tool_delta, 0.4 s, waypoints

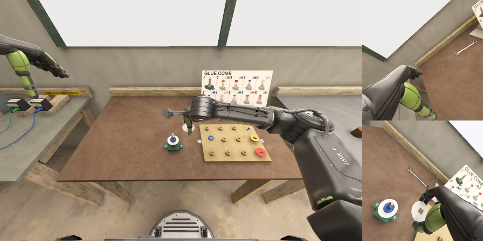R 35 431 379, 0 100 1, -10 -1 99, 54, tips 15 9 125, 24 78 125, 6 78 125, -10 41 61, -21 40 55. L -390 181 330, 0 100 0, 0 0 -100, 96, tips 15 12 123, 21 -106 124, 4 -106 125, -13 -107 122, -28 -104 102. Base. Head 0 46. Camera 562, 0 72 69, 100 0 0

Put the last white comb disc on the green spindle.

R557504496500501483486t500505500i500498500m500497500r500500499l500500500 L500500500500500500500 B500500500
